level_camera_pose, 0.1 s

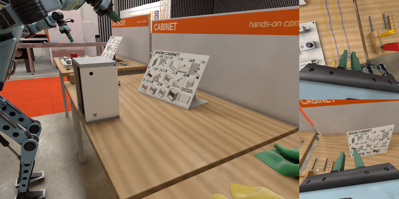R -180 -63 1143, 64 60 48, 65 -10 -75, 26. L -666 71 1720, 42 91 3, 6 1 -100, 12. Base. Camera 1139, 0 33 94, 100 -1 0
R455484536564560548565490425026 L333518680542591503506501400012 B500500500

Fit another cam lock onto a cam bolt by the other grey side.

R457491548555569547576482437026 L333518680542591503506501400000
